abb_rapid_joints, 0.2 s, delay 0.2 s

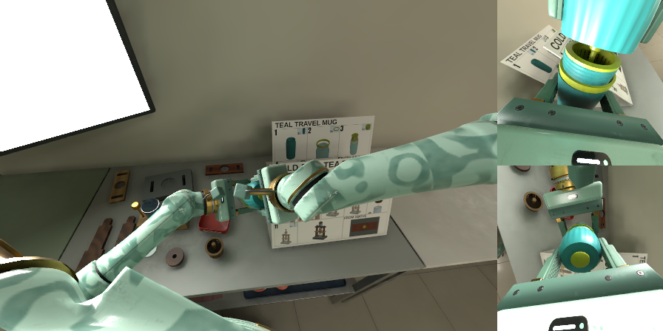R joints 109 5 -117 116 63 -53 -162, 380 108 278, 37 49 -79, 65 47 60, 68. L joints -7 27 -11 118 81 -41 106, 429 138 200, 67 -70 -25, -68 -44 -59, 67. Torso joints 430. Base. Head 22 46. Camera 113 30 668, 65 26 -72, 37 -93 0
T_ROB_R: MoveAbsJ [108.7,5.5,-116.7,116.4,63.4,-52.6,-161.9], vmax, fine, tool0;
T_ROB_R: g_MoveTo 68.0;
T_ROB_L: MoveAbsJ [-7.4,26.8,-10.6,117.7,80.8,-40.7,105.7], vmax, fine, tool0;
T_ROB_L: g_MoveTo 66.9;
Set_torso [429.7];
Set_base [0.0,0.0,0.0];
Set_head [21.7,45.8];

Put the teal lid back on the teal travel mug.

T_ROB_R: MoveAbsJ [108.2,5.1,-116.8,115.8,63.0,-52.4,-162.0], vmax, fine, tool0;
T_ROB_R: g_MoveTo 55.6;
T_ROB_L: g_MoveTo 56.0;
